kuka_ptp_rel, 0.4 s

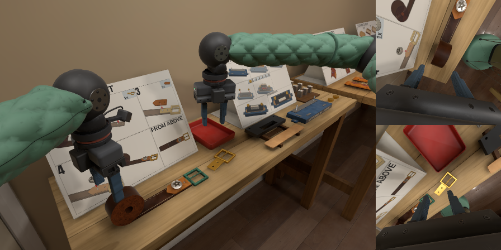R joints -47 102 59 126 102 -94 94, 568 -443 146, 0 -1 -100, -75 -67 1, 44. L joints 93 20 -81 107 95 -98 -13, 655 -101 126, -1 0 -100, -98 18 1, 66. Torso joints 486. Camera 325 102 470, 46 -74 -50, -86 -51 -2

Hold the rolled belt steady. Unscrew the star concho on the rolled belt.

R: PTP_REL {A1 -0.89, A2 12.07, A3 -4.91, A4 2.33, A5 1.41, A6 11.78, A7 26.33}
L: PTP_REL {A1 -0.28, A2 -0.19, A3 0.35, A4 -0.14, A5 -0.41, A6 0.11, A7 -7.19}
SET_torso({t1 -2.4})
